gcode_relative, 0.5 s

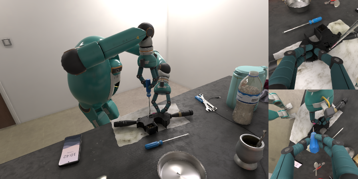R 441 -332 205, 1 0 -100, 96 -29 1, 9, tips 0 -14 145, 12 11 145, -12 14 146. L 496 -313 58, 1 -72 -69, -100 -1 0, 3, tips 0 10 146, 12 -9 146, -12 -9 147. Camera 582 -973 493, -28 86 -42, 96 28 -8

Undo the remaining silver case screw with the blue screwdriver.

T1 G91 G1 X0.3 Y0.0 Z0.0 A-0.1 B0.5 C48.6 S0.2
T2 G91 G1 X0.0 Y0.0 Z0.0 A0.0 B0.0 C0.0 S2.2
